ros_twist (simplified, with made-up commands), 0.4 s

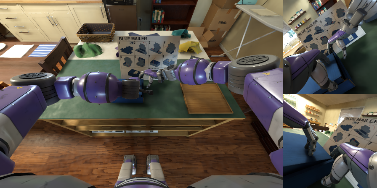R 535 -16 57, -7 41 -91, 75 62 23, 69, tips 15 5 124, 22 87 126, 4 90 125, -12 90 121. L 437 29 96, 9 0 -100, -100 -2 -9, 68, tips 14 -8 125, 21 -90 125, 4 -93 124, -12 -86 122. Base. Head 0 57. Camera 101 0 577, 54 0 -84, 0 -100 0

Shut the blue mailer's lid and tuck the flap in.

right_twist: {linear: {x: 0.000, y: 0.000, z: 0.000}, angular: {x: 0.00, y: 0.00, z: 0.00}}
right_gripper: {position: 0.066}
right_thumb: {thumb_x: 0.000, thumb_y: 0.000, thumb_z: 0.000}
right_index: {index_x: 0.000, index_y: 0.007, index_z: 0.000}
right_middle: {middle_x: 0.000, middle_y: 0.000, middle_z: 0.000}
right_ring: {ring_x: 0.000, ring_y: 0.000, ring_z: 0.000}
left_twist: {linear: {x: -0.023, y: -0.001, z: -0.016}, angular: {x: -0.01, y: 0.30, z: 0.00}}
left_gripper: {position: 0.055}
left_thumb: {thumb_x: 0.001, thumb_y: 0.015, thumb_z: 0.001}
left_index: {index_x: 0.000, index_y: 0.003, index_z: -0.001}
left_middle: {middle_x: 0.000, middle_y: 0.008, middle_z: 0.000}
left_ring: {ring_x: 0.000, ring_y: 0.000, ring_z: 0.000}
cmd_vel: {linear: {x: 0.000, y: 0.000}, angular: {z: 0.000}}
head: {pan: 0.00, tilt: 0.00}
